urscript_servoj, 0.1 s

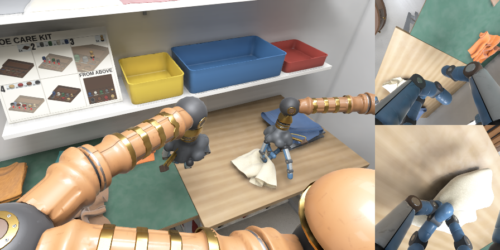R joints 46 78 -103 105 82 -76 -30, 626 -144 64, -7 14 -99, 0 99 14, 3, tips 0 1 171, 139 0 161, -1 24 181, 21 1 142. L joints 80 104 -88 138 85 -67 -38, 548 317 308, 33 -7 -94, 18 98 -1, 40, tips 0 25 179, -21 0 142, 0 -35 179, -140 0 161. Torso joints 345. Base. Camera 19 506 920, 72 -27 -64, -35 -94 1
servoj([0.7969, 1.3556, -1.7906, 1.8283, 1.4353, -1.3232, -0.5252]) # right
rq_move(251) # right
set_thumb([0.000, 0.001, 0.171]) # right
set_index([0.139, 0.000, 0.161]) # right
set_middle([-0.001, 0.024, 0.181]) # right
set_ring([0.021, 0.001, 0.142]) # right
servoj([1.3929, 1.8204, -1.5353, 2.4161, 1.4879, -1.1757, -0.6583]) # left
rq_move(203) # left
set_thumb([0.000, 0.025, 0.179]) # left
set_index([-0.021, 0.000, 0.142]) # left
set_middle([0.000, -0.035, 0.179]) # left
set_ring([-0.140, 0.000, 0.161]) # left
set_torso([0.345])
set_base([0.000, 0.000, 0.0000])

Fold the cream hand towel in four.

servoj([0.8275, 1.3631, -1.7990, 1.8296, 1.4440, -1.3214, -0.5549]) # right
rq_move(255) # right
set_thumb([0.000, 0.010, 0.164]) # right
set_middle([0.000, 0.008, 0.173]) # right
set_ring([0.020, 0.000, 0.143]) # right
servoj([1.3931, 1.8218, -1.5331, 2.4161, 1.4901, -1.1765, -0.6584]) # left
set_thumb([0.000, 0.025, 0.178]) # left
set_index([-0.020, 0.000, 0.143]) # left
set_ring([-0.139, 0.000, 0.161]) # left
set_base([0.000, 0.000, -0.0001])
